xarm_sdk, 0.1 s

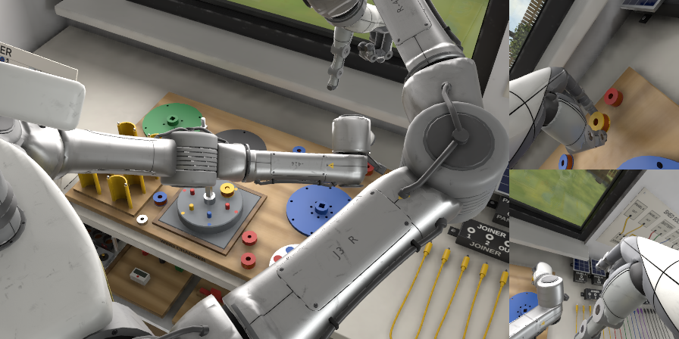R 678 97 473, 0 0 -100, 100 0 0, 71, tips 9 -10 133, 17 108 136, 7 47 81, -11 43 72. L 829 212 59, -6 25 -97, -94 -34 -3, 14, tips 15 -29 134, 16 -71 135, 7 -48 68, -11 -47 60. Camera 39 -471 1086, 42 56 -72, 80 -60 0
right.set_servo_cartesian([677.6, 97.2, 472.9, -179.9, 0.1, 90.0])
right.set_gripper_position(584)
right.move_thumb(8.7, -10.1, 133.0)
right.move_index(16.7, 107.7, 135.6)
right.move_middle(6.5, 46.9, 80.7)
right.move_ring(-10.8, 43.3, 71.7)
left.set_servo_cartesian([828.5, 211.9, 59.2, -178.3, 15.1, -69.6])
left.set_gripper_position(114)
left.move_thumb(15.1, -29.5, 134.0)
left.move_index(16.1, -70.8, 135.1)
left.move_middle(7.5, -48.4, 68.1)
left.move_ring(-10.7, -47.1, 60.0)

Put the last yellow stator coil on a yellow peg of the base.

right.set_servo_cartesian([677.6, 96.7, 473.0, -179.9, 0.1, 90.0])
right.set_gripper_position(588)
right.move_thumb(8.8, -9.9, 133.1)
right.move_index(17.2, 112.3, 134.4)
right.move_middle(6.5, 46.9, 80.6)
right.move_ring(-10.4, 43.2, 72.2)
left.set_servo_cartesian([806.6, 168.3, 73.8, -178.3, 15.1, -79.1])
left.set_gripper_position(0)
left.move_thumb(16.8, -52.3, 127.1)
left.move_index(19.4, -49.8, 128.2)
left.move_middle(7.4, -48.1, 68.1)
left.move_ring(-10.6, -47.2, 60.0)
